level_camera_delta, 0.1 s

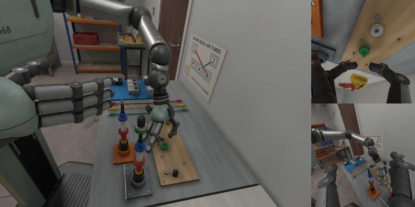R -140 130 249, 38 7 92, 91 12 -39, 126, tips 0 -75 145, 23 74 147, 0 74 147, -23 74 147. L 81 437 405, 22 90 -37, 80 5 60, 25, tips 0 22 129, 23 -102 129, 0 -20 131, -23 -100 132. Base. Camera 503, 5 56 83, 100 -9 0

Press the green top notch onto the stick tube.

R500500500500500500500 L499515500500500500493t500498499i500501500m500502499r500497498 B500500500
